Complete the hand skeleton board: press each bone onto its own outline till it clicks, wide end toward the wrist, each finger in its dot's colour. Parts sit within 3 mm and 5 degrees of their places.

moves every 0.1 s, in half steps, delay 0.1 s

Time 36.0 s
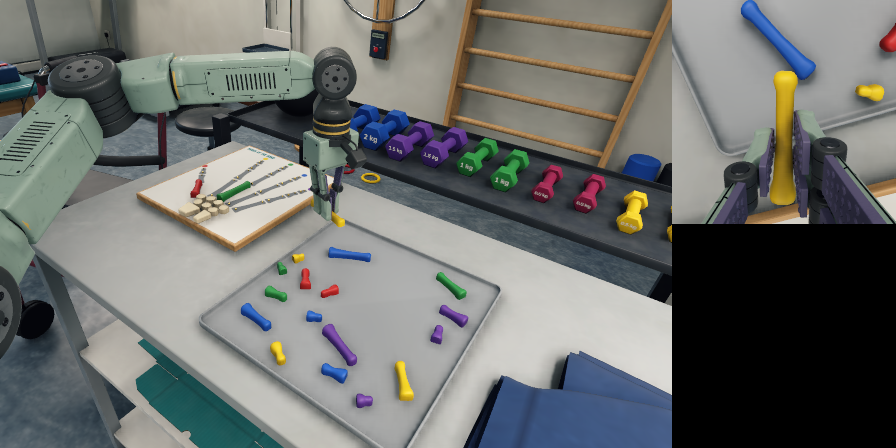C533 R499607428500600500424500435013e412555412

R416498558500422500500
R416500558500422500500
R418500558500424500500
R419502560500424500500
R419504560500424500500
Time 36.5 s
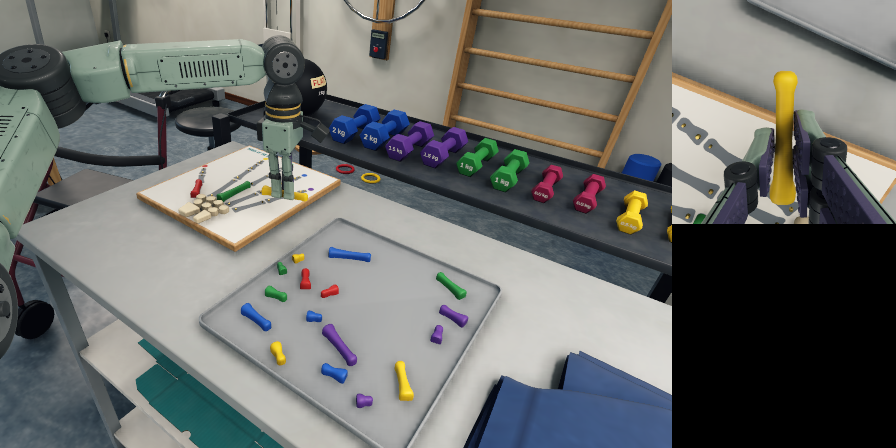C533 R477607443500600500483500401013e394552411

R416506558501422502500
R416506558501422502500
R420506557500424500500
R420510557500424500500
R428512551500424500500e468516496
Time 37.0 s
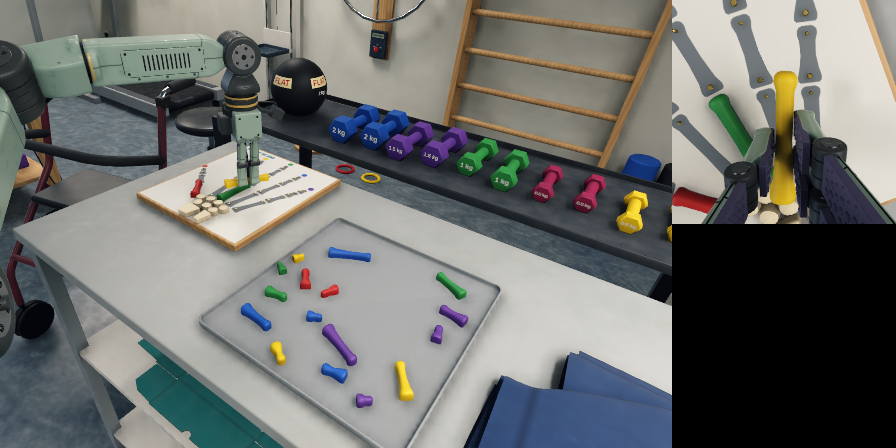C533 R455608458500600500551500414013e382551408

R437514546501426502500e473520498
R452516535501436502500
R465516525501448502500
R482512514500468500500
R492508506502482499500
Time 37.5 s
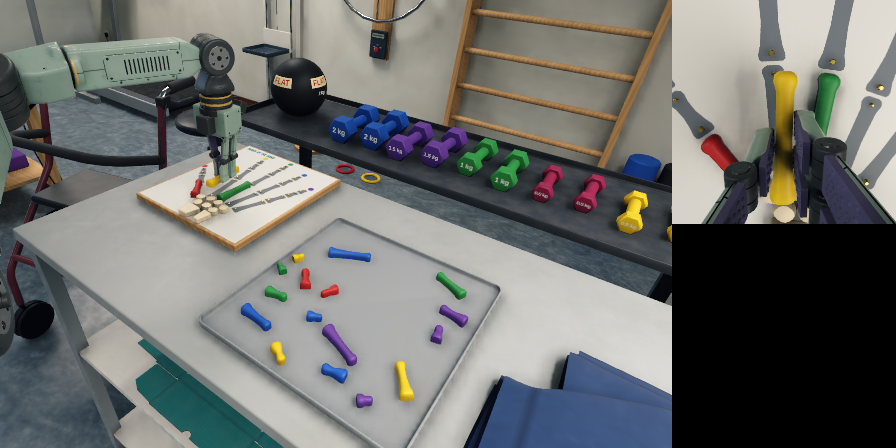C533 R442612468500600500589500455013e376553407

R496504502
R498500501500498500500
hold
hold
R500508500
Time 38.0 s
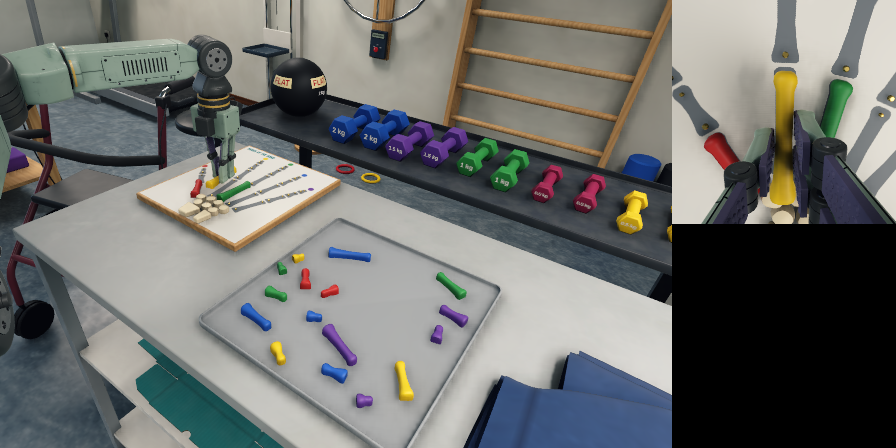C533 R441613468500600500592500460013e375554407

R500514500
R500518500
R500518500
R500514500
R500512500
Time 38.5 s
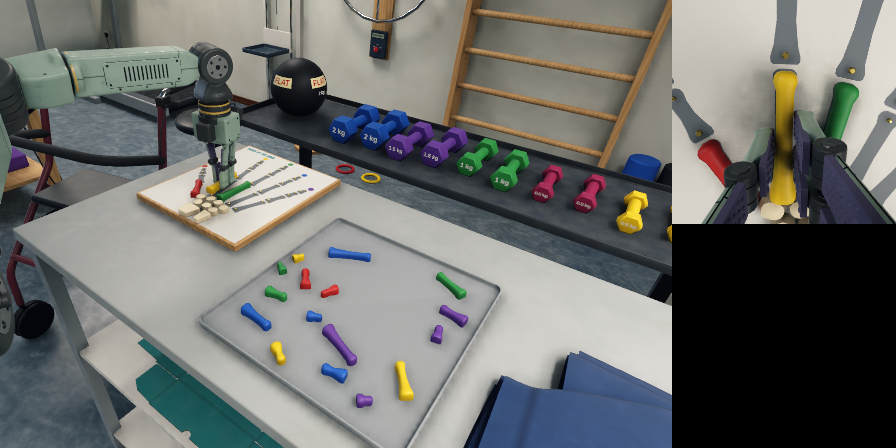C533 R441617468500600500592500460013e375555407

R500508500
R500506500
R500504500
R500504500
hold
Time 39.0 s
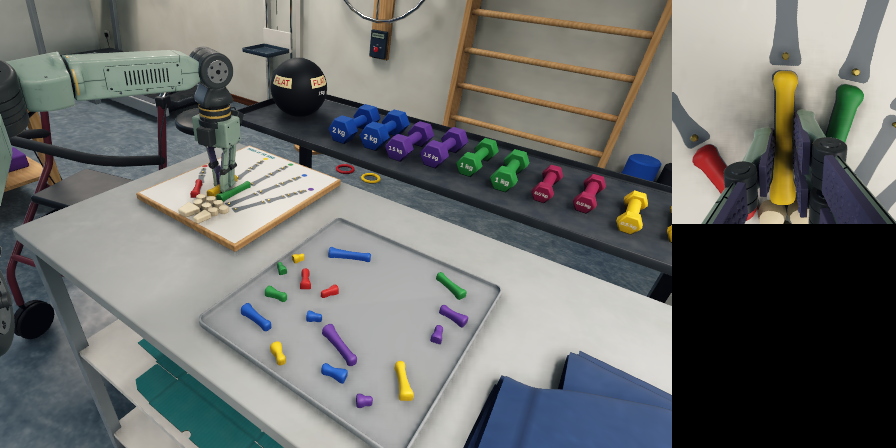C533 R441618468500600500592500460013e375556407

hold
R500510500
R500520500
R500526500
R500530500
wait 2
